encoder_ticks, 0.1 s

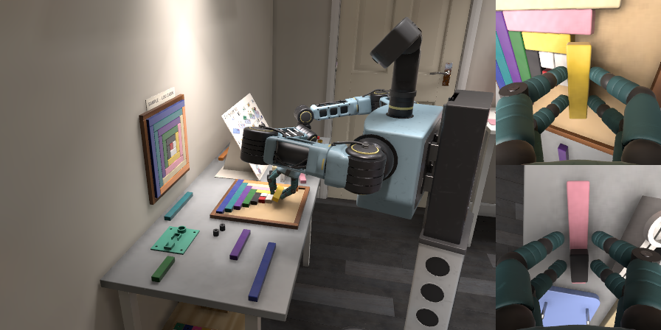R joints 85 65 -93 103 86 -83 6, 466 -311 42, 0 0 -100, 85 53 0, 28, tips 19 -22 131, 19 22 131, -19 22 131, -19 -22 131. L joints 93 4 -102 99 71 -85 114, 431 -49 52, 35 10 -93, -89 -27 -36, 20, tips 18 18 131, 19 -18 131, -19 -18 131, -19 18 131. Torso joints 630. Base. Camera -154 1069 675, 50 -78 -38, -85 -53 -1
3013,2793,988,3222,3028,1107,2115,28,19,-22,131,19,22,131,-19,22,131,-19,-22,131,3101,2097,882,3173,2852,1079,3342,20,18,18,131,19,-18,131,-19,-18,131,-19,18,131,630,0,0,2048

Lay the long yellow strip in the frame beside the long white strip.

3013,2793,988,3222,3028,1107,2115,27,19,-21,131,19,21,131,-19,22,131,-19,-21,131,3097,2098,878,3173,2848,1082,3344,5,18,14,129,19,-12,129,-19,-13,128,-19,13,129,630,0,0,2048
